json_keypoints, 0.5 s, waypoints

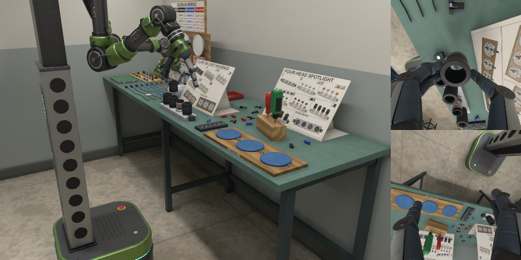R 279 -478 1129, 4 14 -99, -46 88 10, 126, tips 0 -75 146, 12 74 147, -12 74 147. L 596 300 945, -4 0 -100, 93 -36 -4, 47, tips 0 33 145, 12 -32 146, -12 -31 146. Base. Camera -251 -1620 1380, 43 83 -34, 88 -47 -2
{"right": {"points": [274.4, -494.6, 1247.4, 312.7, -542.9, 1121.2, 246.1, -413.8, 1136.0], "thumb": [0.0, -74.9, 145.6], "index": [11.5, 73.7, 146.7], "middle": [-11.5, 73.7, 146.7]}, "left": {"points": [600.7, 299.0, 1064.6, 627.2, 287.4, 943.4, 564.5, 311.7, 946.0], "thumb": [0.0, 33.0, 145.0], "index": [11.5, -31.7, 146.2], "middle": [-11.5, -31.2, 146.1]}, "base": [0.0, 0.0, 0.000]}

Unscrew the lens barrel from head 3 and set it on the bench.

{"right": {"points": [275.0, -495.1, 1246.9, 313.3, -543.6, 1120.7, 246.6, -414.4, 1135.5], "thumb": [0.0, -74.8, 145.6], "index": [11.5, 73.6, 146.8], "middle": [-11.5, 73.6, 146.8]}, "left": {"points": [605.7, 321.7, 1013.5, 626.0, 313.8, 892.6, 576.9, 332.2, 894.5], "thumb": [0.0, 18.9, 142.0], "index": [11.5, -18.8, 143.2], "middle": [-11.5, -19.4, 143.9]}, "base": [-0.5, -0.4, -0.001]}
